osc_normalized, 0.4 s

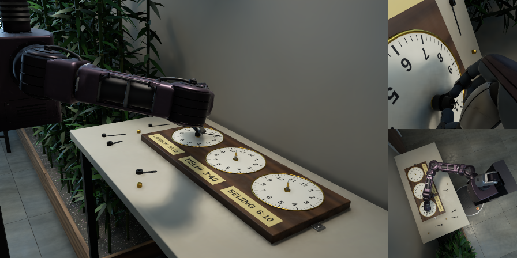R 551 -54 39, 46 -2 -89, 6 100 0, 10, tips 14 22 91, 15 51 92, 6 37 54, -9 35 49, -18 35 44. Base. Camera -82 -966 474, 52 77 -36, 84 -55 3

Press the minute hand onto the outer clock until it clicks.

[-0.002, -0.022, 0.023, 0.007, 0.068, 0.007, 0.82, 0.007, 0.024, 0.000, 0.001, 0.014, 0.000, 0.000, -0.004, 0.041, 0.004, -0.014, 0.025, -0.003, -0.007, 0.014, 0.000, 0.000, 0.000]
